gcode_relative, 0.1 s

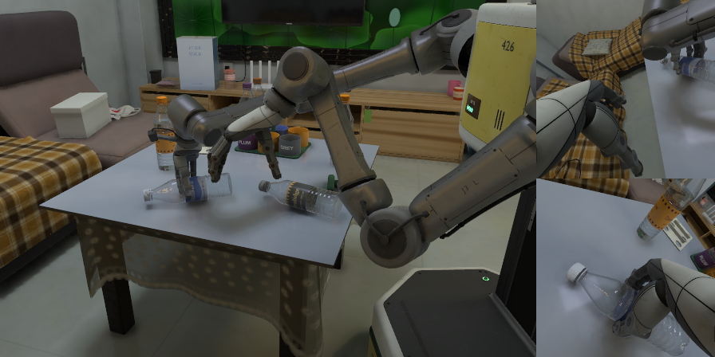R 772 -241 530, -6 24 -97, 25 -94 -24, 55, tips 13 13 134, 25 85 135, 7 85 135, -12 86 131. L 596 0 684, 0 0 -100, -100 0 0, 104, tips 9 10 133, 25 -112 135, 6 -113 135, -11 -113 131. Base. Camera 570 801 1022, -2 -92 -40, -100 2 0

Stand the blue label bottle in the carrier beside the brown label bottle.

T1 G91 G1 X-0.5 Y-0.3 Z11.0 A0.3 B0.0 C0.0 S39.1
